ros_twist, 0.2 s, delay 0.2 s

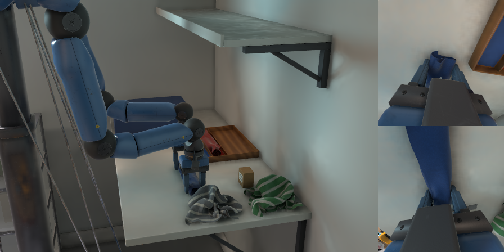R 447 -148 12, 0 0 -100, 100 -8 0, 47. L 466 35 12, 0 0 -100, 100 -8 0, 57. Base. Camera 65 -1323 709, 28 89 -35, 95 -30 -1

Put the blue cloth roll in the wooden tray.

right_twist: {linear: {x: 0.000, y: 0.000, z: 0.000}, angular: {x: 0.00, y: 0.00, z: 0.00}}
right_gripper: {position: 0.047}
left_twist: {linear: {x: 0.000, y: 0.000, z: 0.000}, angular: {x: 0.00, y: 0.00, z: 0.00}}
left_gripper: {position: 0.047}
cmd_vel: {linear: {x: 0.000, y: 0.000}, angular: {z: 0.00}}
